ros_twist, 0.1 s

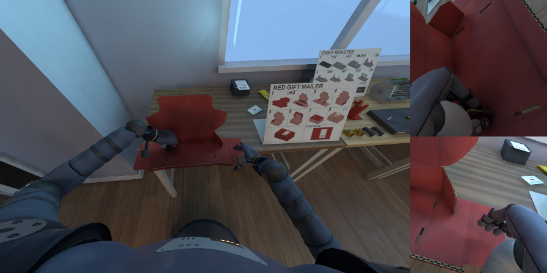R 450 -111 835, 14 38 -91, 99 -5 13, 91, tips 15 -6 124, 21 100 125, 4 100 125, -12 99 121, -28 100 105. L 484 214 818, 11 12 -99, -37 93 8, 0, tips 13 -37 124, 18 -49 125, 4 -50 124, -12 -50 121, -27 -49 109. Base. Head 5 52. Camera 120 5 1404, 62 6 -78, 9 -100 0

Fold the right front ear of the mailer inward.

right_twist: {linear: {x: 0.055, y: 0.045, z: -0.002}, angular: {x: -0.06, y: -0.02, z: -0.05}}
right_gripper: {position: 0.090}
right_thumb: {thumb_x: 0.000, thumb_y: 0.000, thumb_z: 0.000}
right_index: {index_x: 0.000, index_y: 0.000, index_z: 0.000}
right_middle: {middle_x: 0.000, middle_y: 0.000, middle_z: 0.000}
right_ring: {ring_x: 0.000, ring_y: 0.000, ring_z: 0.000}
right_little: {little_x: 0.000, little_y: 0.000, little_z: 0.000}
left_twist: {linear: {x: 0.000, y: 0.000, z: 0.000}, angular: {x: 0.00, y: 0.00, z: 0.00}}
left_gripper: {position: 0.000}
left_thumb: {thumb_x: 0.000, thumb_y: 0.000, thumb_z: 0.000}
left_index: {index_x: 0.000, index_y: 0.000, index_z: 0.000}
left_middle: {middle_x: 0.000, middle_y: 0.000, middle_z: 0.000}
left_ring: {ring_x: 0.000, ring_y: 0.000, ring_z: 0.000}
left_little: {little_x: 0.000, little_y: 0.000, little_z: 0.000}
cmd_vel: {linear: {x: 0.000, y: 0.000}, angular: {z: 0.00}}
head: {pan: 0.00, tilt: 0.00}
